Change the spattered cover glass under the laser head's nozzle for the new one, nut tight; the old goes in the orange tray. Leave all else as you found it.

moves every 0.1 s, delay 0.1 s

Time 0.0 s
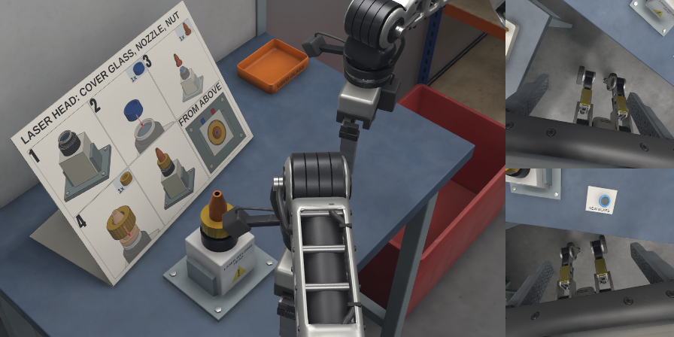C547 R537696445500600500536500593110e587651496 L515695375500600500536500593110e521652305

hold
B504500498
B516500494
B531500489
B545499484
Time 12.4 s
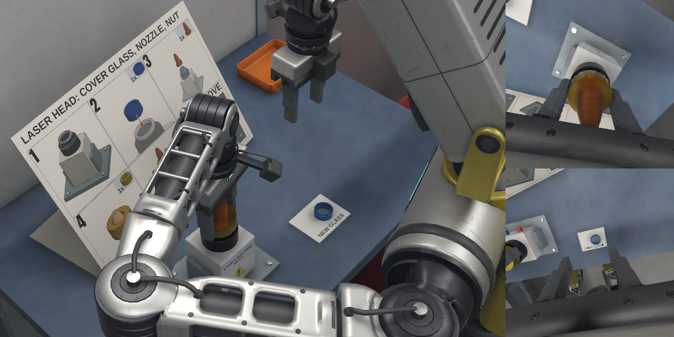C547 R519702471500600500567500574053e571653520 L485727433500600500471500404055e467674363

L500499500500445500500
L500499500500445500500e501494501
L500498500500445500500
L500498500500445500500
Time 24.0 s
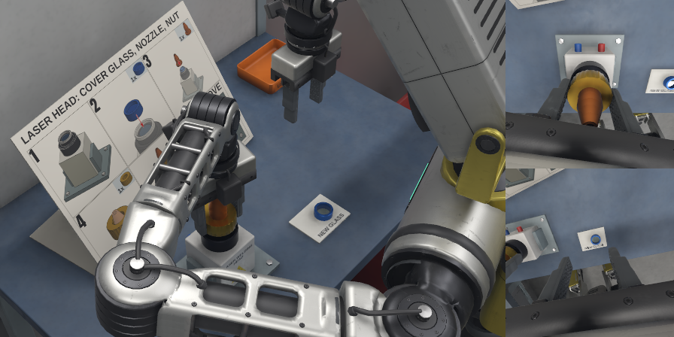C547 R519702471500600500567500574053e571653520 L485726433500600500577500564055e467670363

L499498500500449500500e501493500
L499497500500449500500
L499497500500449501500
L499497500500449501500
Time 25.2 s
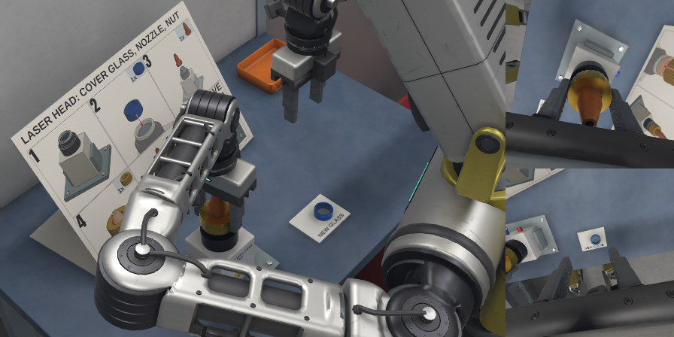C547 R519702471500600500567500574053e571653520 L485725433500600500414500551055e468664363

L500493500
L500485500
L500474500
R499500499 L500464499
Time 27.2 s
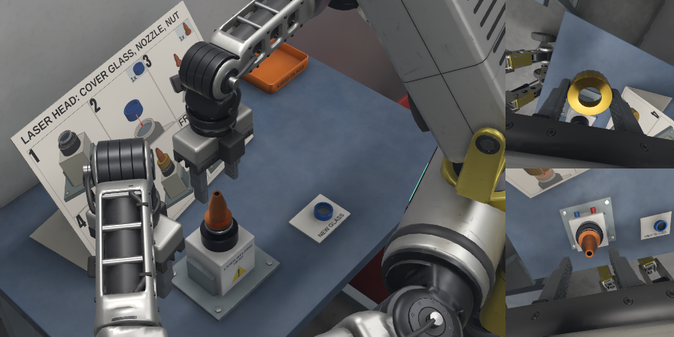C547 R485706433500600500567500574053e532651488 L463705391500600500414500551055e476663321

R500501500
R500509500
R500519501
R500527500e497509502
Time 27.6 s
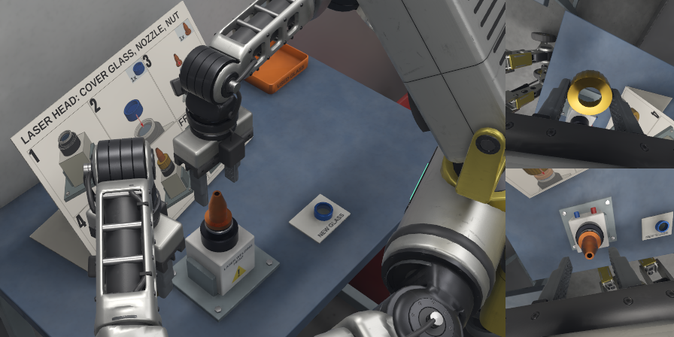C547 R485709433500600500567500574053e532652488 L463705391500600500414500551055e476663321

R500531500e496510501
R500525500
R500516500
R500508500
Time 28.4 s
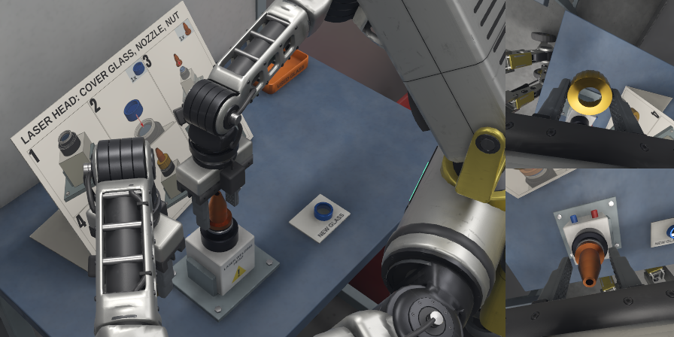C547 R485722433500600500567500574038e530657489 L463705391500600500414500551055e476663321

R500500500
hold
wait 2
R500493500
R500484500
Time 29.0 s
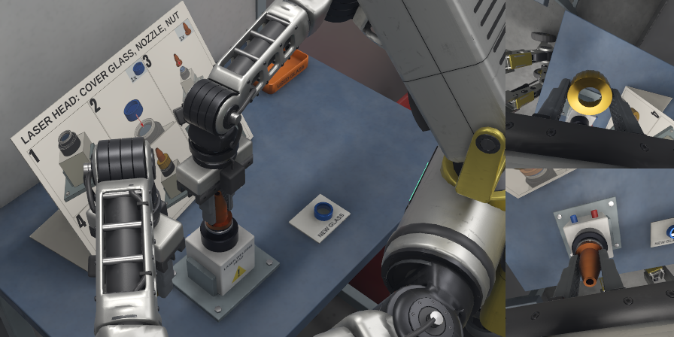C547 R485721433500600500567500574027e530657489 L463705391500600500414500551055e476663321

R500472500
R500465503
R502473514
R503486526
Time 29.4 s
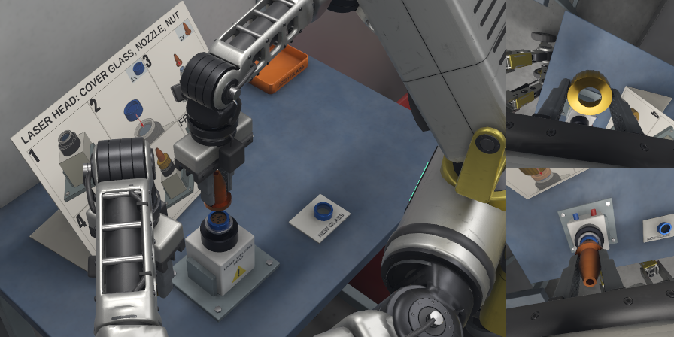C547 R485708436500600500567500574027e533652490 L463705390500600500414500551055e476663321

R505501539
R506512547
R506519549e521511530
R506523548e521512527
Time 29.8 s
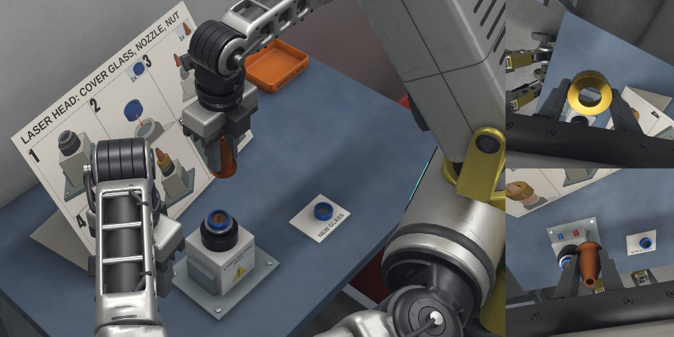C547 R487711452500600500567500574027e539654500 L463705391500600500414500551055e476663321

R505529543e519515524
R505536536
R503544524
R502549512
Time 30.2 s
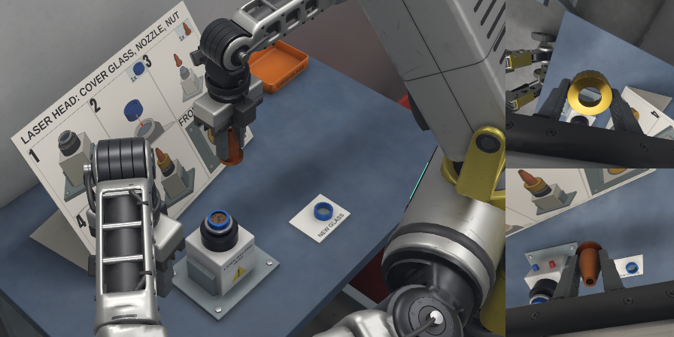C547 R489728470500600500567500574027e548663511 L463705391500600500414500551055e476663321

R501551505
R500550501
R500543500e493518497
R500533500
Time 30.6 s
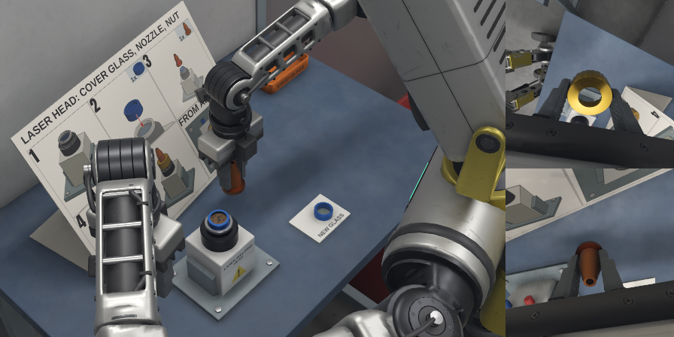C547 R489750472500600500567500574027e545673512 L463705391500600500414500551055e476663321

R500521500
R500511499
R500504500
hold
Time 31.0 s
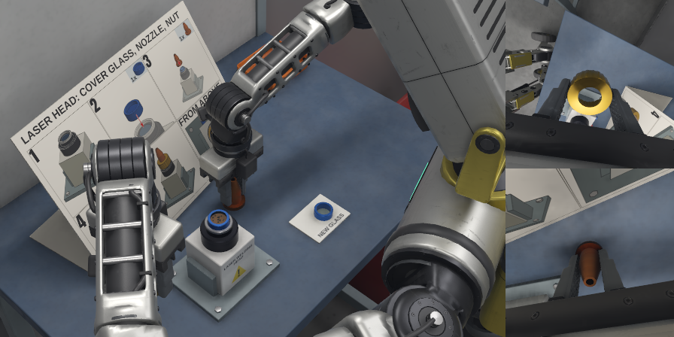C547 R489756472500600500567500574027e545677511 L463705391500600500414500551055e476663321

hold
R500500500500501500526
hold
hold
hold
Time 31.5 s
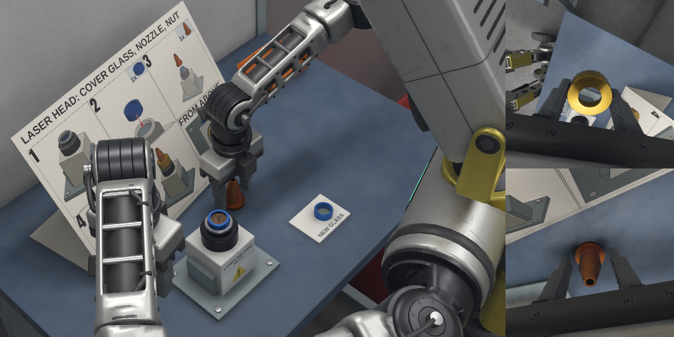C547 R489756472500600500568500574053e545677511 L463705391500600500414500551055e476663321

R501494500
R501484500
R500470500
R499458500
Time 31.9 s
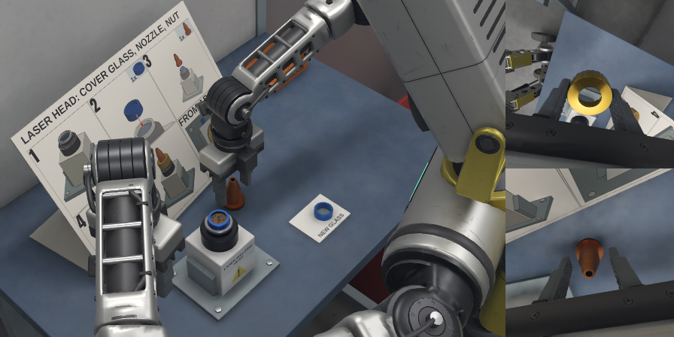C547 R489752472500600500568500574053e545675511 L463705391500600500414500551055e476663321

R500451499
R500449498
R499451491
R498455482e495476489
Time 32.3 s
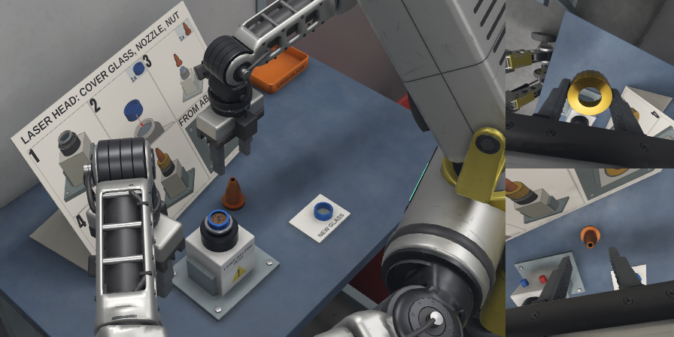C547 R489730471499600500568500574053e548666512 L463705391500600500414500551055e476663321

R496462471e488478483
R495471461e482481477
R495482454
R494490451
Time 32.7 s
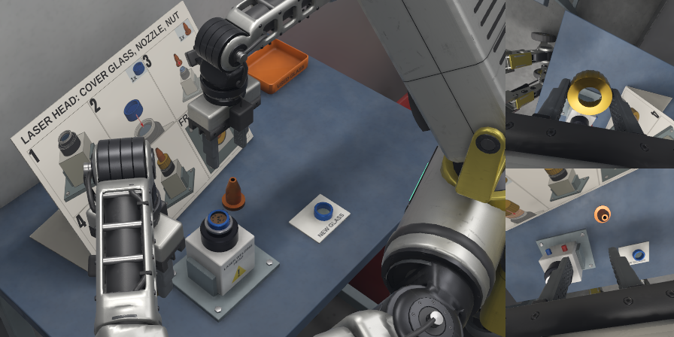C547 R488715457500600500568500574053e543656505 L463705391500600500414500551055e476663321

R494498452
R495505455
R496515466
R498525481
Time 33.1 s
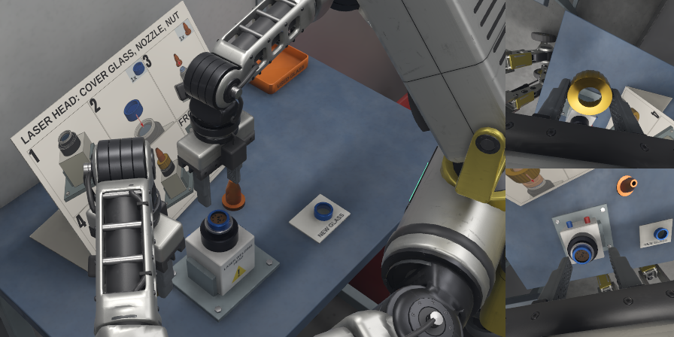C547 R485715436500600500568500574053e533654492 L463705391500600500414500551055e476663321

R499527493
R500520498
R500511500
hold
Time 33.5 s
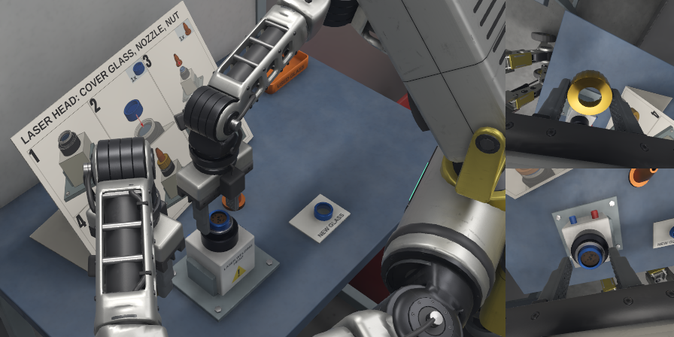C547 R485725433500600500568500574053e529660489 L463705391500600500414500551055e476663321

hold
R500500500
hold
R500500500500500500473
hold
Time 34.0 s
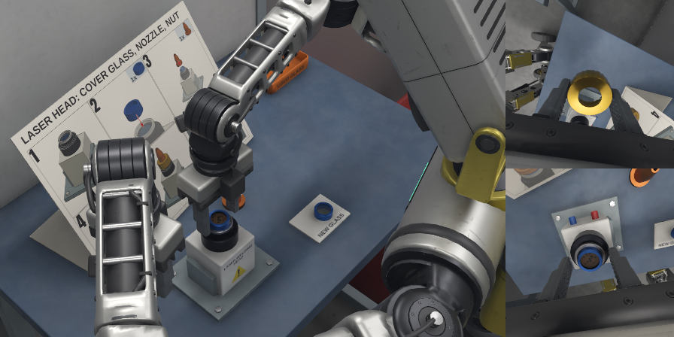C547 R485725433500600500568500574050e529660489 L463705391500600500414500551055e476663321

hold
hold
R500496500
R500490500
R501483504500500500490
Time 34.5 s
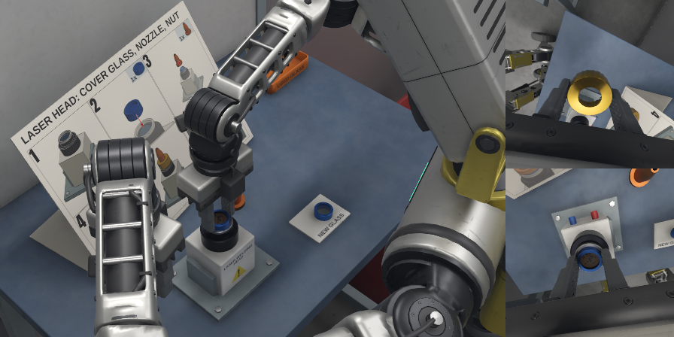C547 R485725433500600500568500574033e529659489 L463705391500600500414500551055e476663321

R503478512
R506481526e516489518
R510492541e523494528
R511500550500501499500
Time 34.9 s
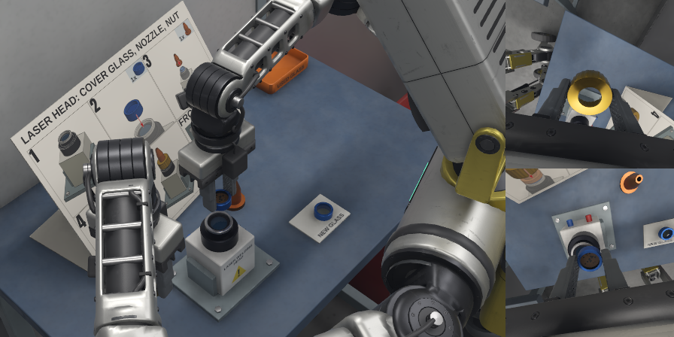C547 R486717439500600500568500574033e534655493 L463705390500600500414500551055e476663321

R512503553500502499500
R512504553500503500500
R512504552500503500500
R512504552501503500500
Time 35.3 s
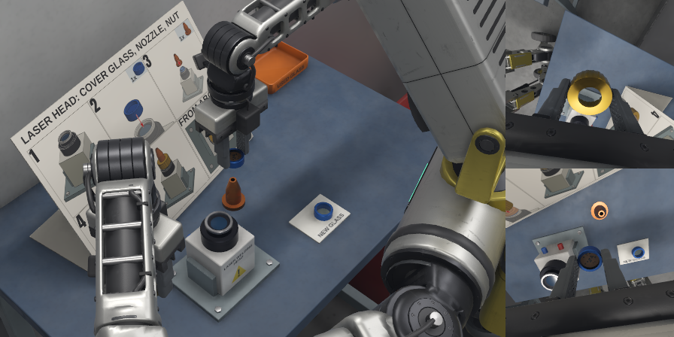C547 R491718462500600500570501572033e546657508 L463705391500600500414500551055e476663321

R512504553501503500500e531504521
R512503553500503500500e531503518
R512503553500503500500
R512504552501503499500
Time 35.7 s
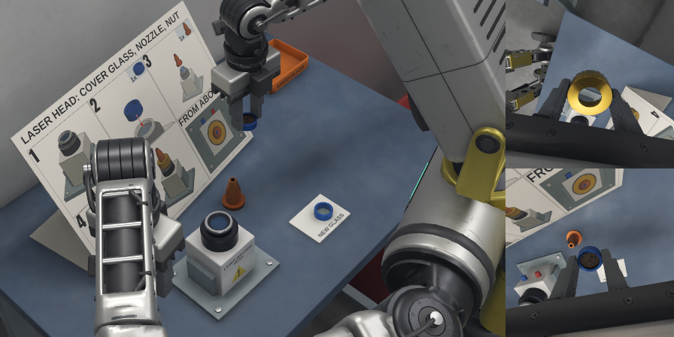C547 R496719485499600500573501569033e561660518 L463705391500600500414500551055e476663321

R512504552501503499500
R512504553500503500500
R512504553500503500500
R512503552501503500500
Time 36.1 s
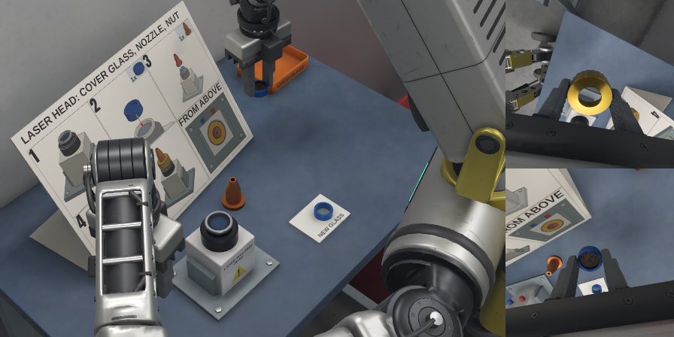C547 R502721511500600499576500565033e574665524 L463705391500600500414500551055e476663321

R512503552501503500500e514504504
R512504552500503500500e511503503
R511504553500504500500e507502501
R511506552501504500500e503505501
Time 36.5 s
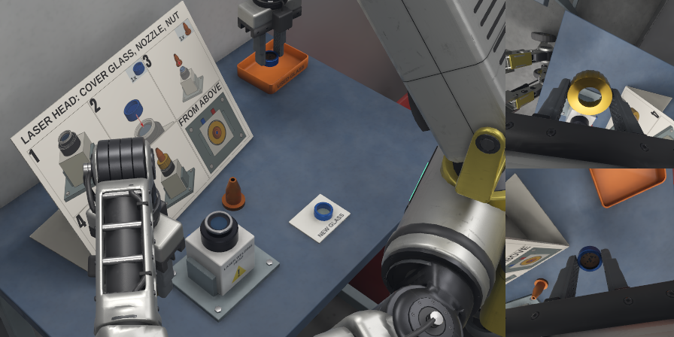C547 R507723531500600500579500562033e579666526 L463705391500600500414500551055e476663321

R511508552501503500500e498508501
R511516548501503500500e494510501
R510526542501503500500e492512500
R507531531501503500500e490513500
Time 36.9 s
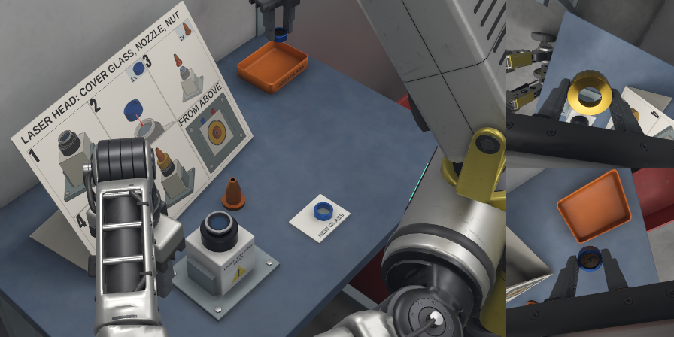C547 R512727554500600500582500557033e578670526 L463705391500600500414500551055e476663321

R503531517500503500500
R500523506
hold
hold
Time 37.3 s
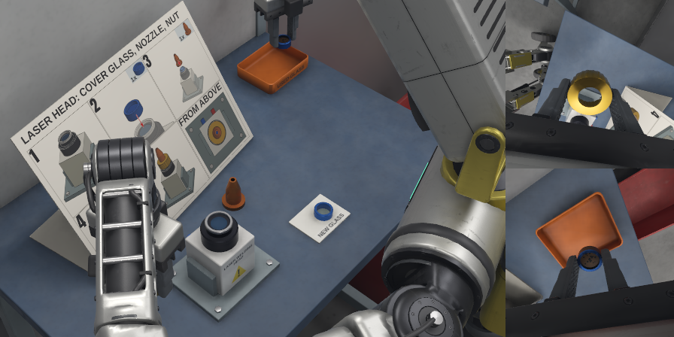C547 R514740563500600500584500554033e574675526 L463705391500600500414500551055e476663321

hold
R500500500
R500507500
R499519500
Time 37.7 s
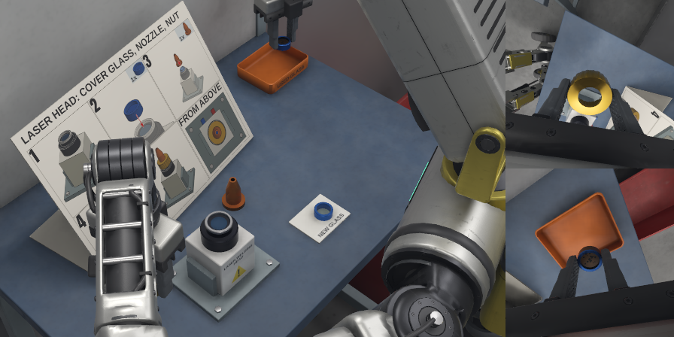C547 R513740563500600500584500554033e574676526 L463705391500600500414500551055e476663321

R498529500 L500499500
R499535500
R500531500
R500520500
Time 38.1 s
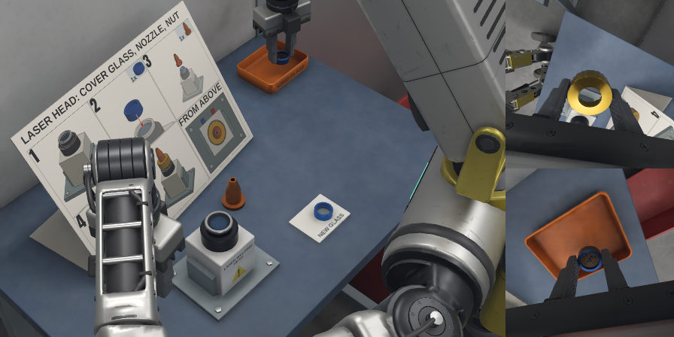C547 R513751563500600500584500554033e572680525 L463705391500600500414500551055e476663321

R500510499
hold
hold
hold
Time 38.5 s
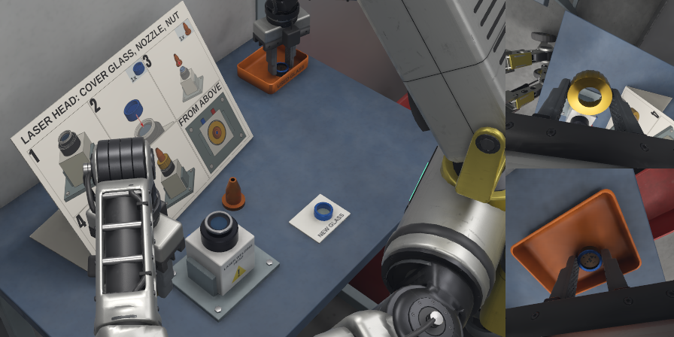C547 R513757563500600500584500554033e571683525 L463705390500600500414500551055e476663321

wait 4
R501500500500501500520
hold
hold
hold
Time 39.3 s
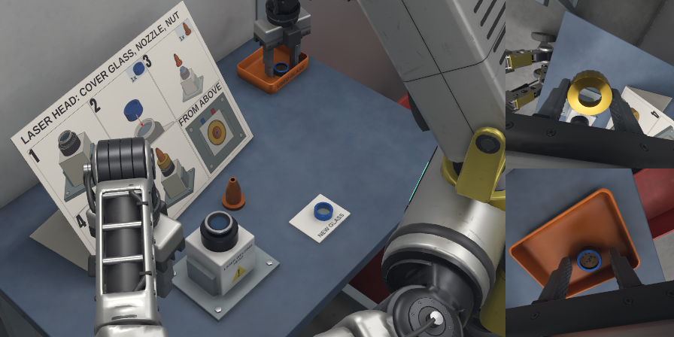C547 R513757563500600500585500553053e572683525 L463705391500600500414500551055e476663321

R500494500
R500482500
R500469498
R501458495500499500500
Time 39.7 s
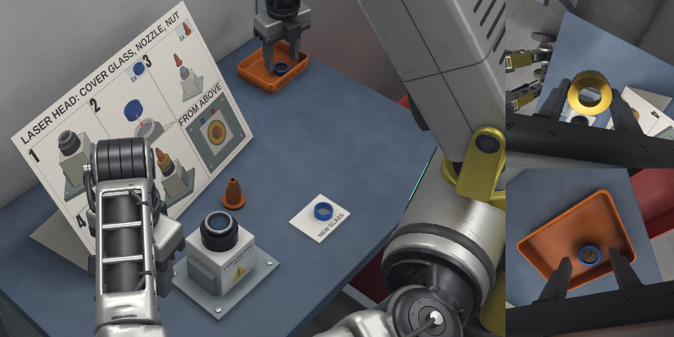C547 R513752563500600500584500554053e572681525 L463705391500600500414500551055e476663321

R503460485500498500500
R505470469500497500500
R507482457500497500500e527488503
R508493450500497500500e524491502
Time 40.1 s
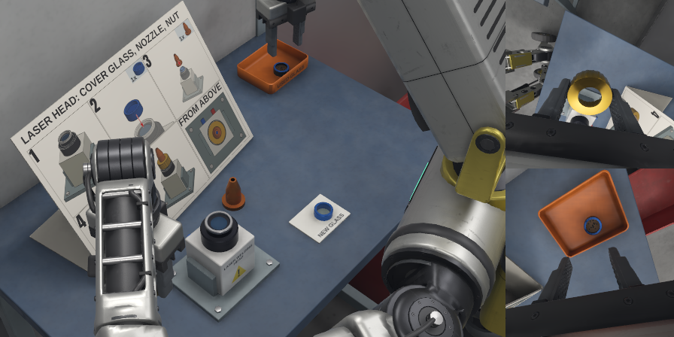C547 R515736551500600501582500557053e583673527 L463705391500600500414500551055e476663321

R509500447499497500500
R509503446499497499500
R509503447499496499500
R509503447499496500500
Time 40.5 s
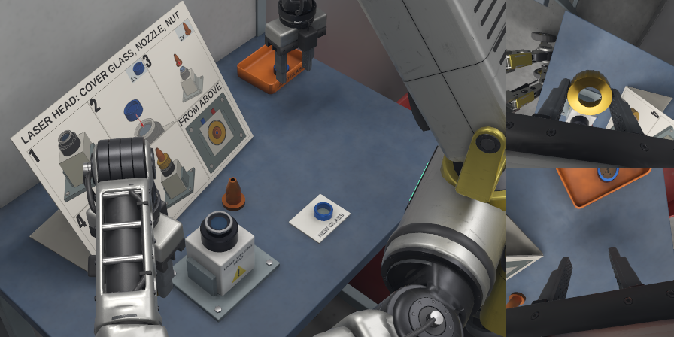C547 R519736530500600501580499560053e590672528 L463705391500600500414500551055e476663321

R509502446499496500500
R509502446499497500500
R509503446499497500500e493495499
R508503447499496500500
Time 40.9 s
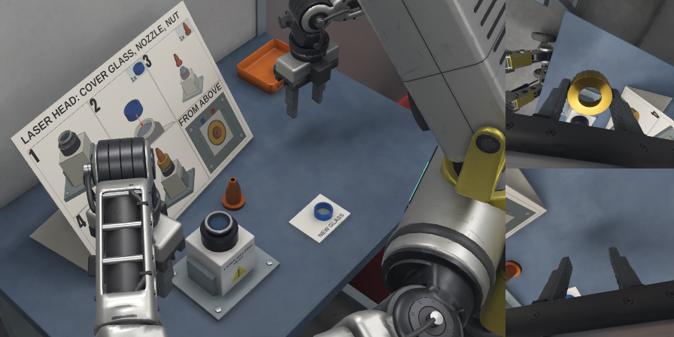C547 R523737504500600501576500565053e591671528 L463705391500600500414500551055e476663321

R508502447499496500500
R509503446499497499500
R509504446499497499500
R508506447500496500500
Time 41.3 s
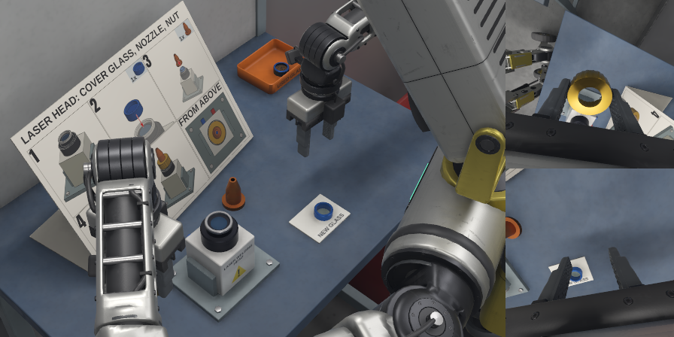C547 R527738480500600500572500569053e581670527 L463705391500600500414500551055e476663321

R507513454500496500500
R506525464499496500500
R504531477499497500500e474512493
R502531490499498500500
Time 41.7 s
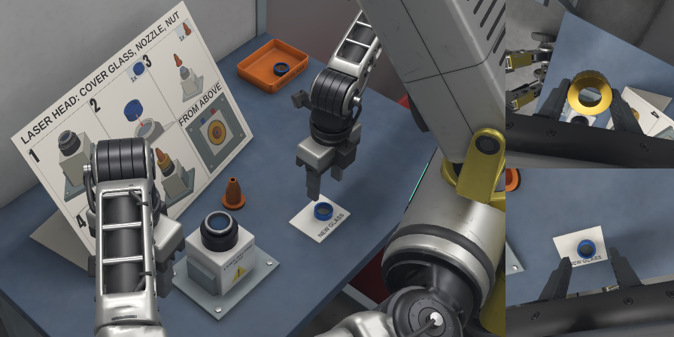C547 R530748464500600501568499573053e566673523 L463705391500600500414500551055e476663321

R500522498
R500510500
hold
hold
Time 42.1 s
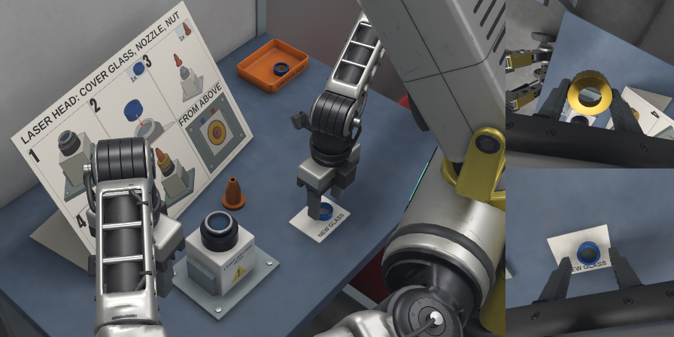C547 R530754464500600500568500574053e565676523 L463705391500600500414500551055e476663321

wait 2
R500504500
R499508500
R499508500
R500506500
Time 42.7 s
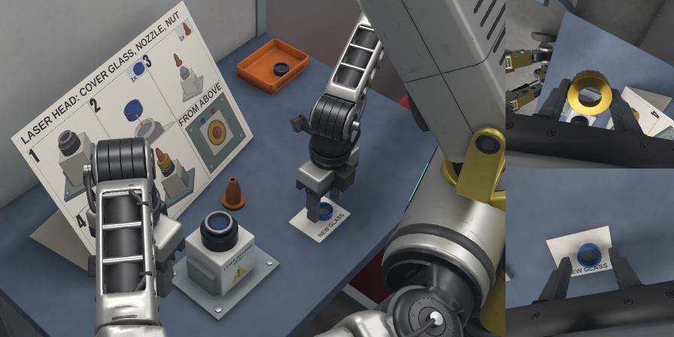C547 R530756464500600500568500574053e564677523 L463705391500600500414500551055e476663321

R500504500
hold
hold
hold
R501500500500500500473
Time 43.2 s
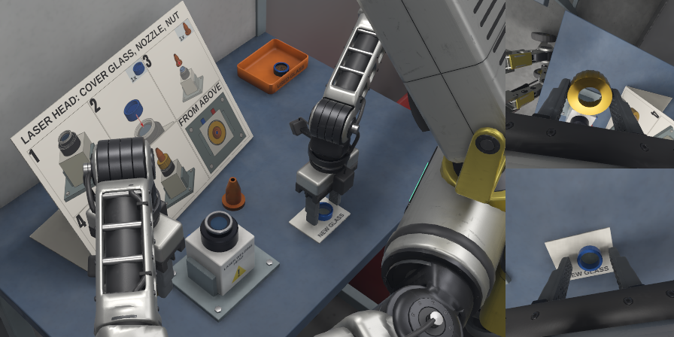C547 R529757464500600500568500574053e564678523 L463705391500600500414500551055e476663321

hold
hold
hold
R500495500
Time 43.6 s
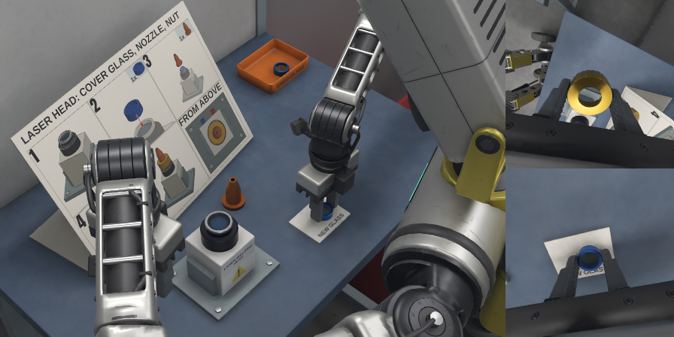C547 R530757464500600500568500574033e564678523 L463705391500600500414500551055e476663321

R500486500
R500474500500500500490
R499461500
R499453500e508474500
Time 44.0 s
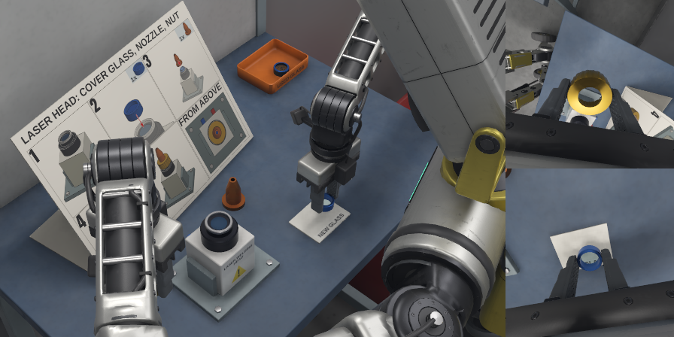C547 R530749464500600500568500574033e565675523 L463705391500600500414500551055e476663321

R498450499e507471498
R492452495e499473494
R484456489e488475489
R474462482
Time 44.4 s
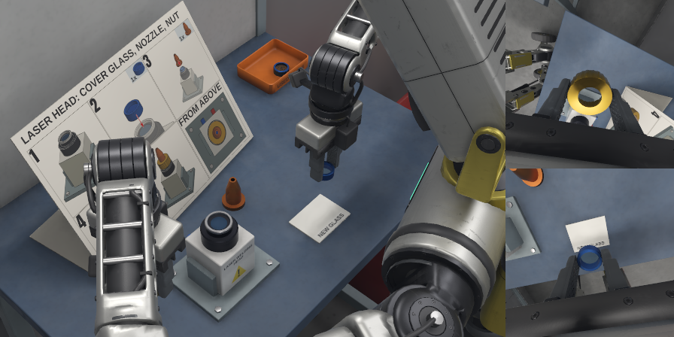C547 R526725461500600500568500574033e566660521 L463705391500600500414500551055e476663321

R466471477
R462481474
R459489472
R458494471
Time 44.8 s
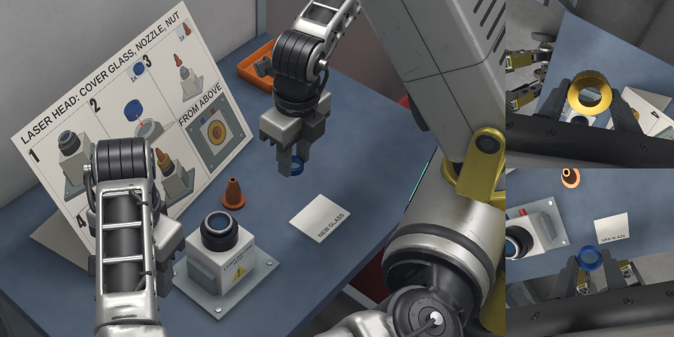C547 R512716452501600500568500574033e554655513 L463705391500600500414500551055e476663321

R457498471e464497467
R458500471
R459501472
R465506477
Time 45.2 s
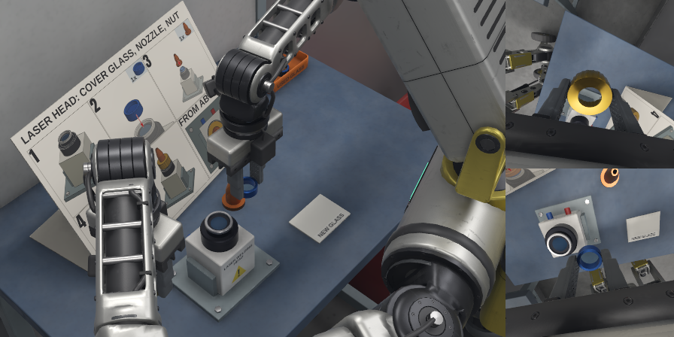C547 R494715439501600500568499574033e538654499 L463705391500600500414500551055e476663321

R477513486
R488513494
R496507498
hold
